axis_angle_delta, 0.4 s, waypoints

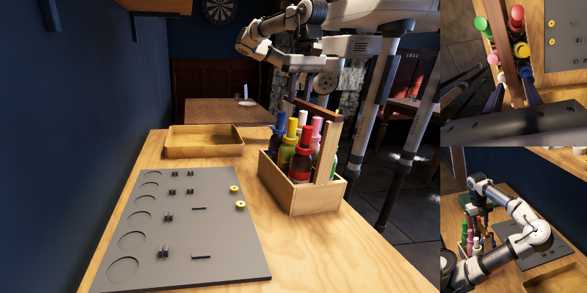R 491 268 298, 0 2 -100, 100 4 0, 40. Base. Camera 843 896 427, -16 -90 -40, -99 17 2

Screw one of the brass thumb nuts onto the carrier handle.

position: 1.9 0.2 2.7; gripper: 4.4
base: 0.0 0.0 0.0
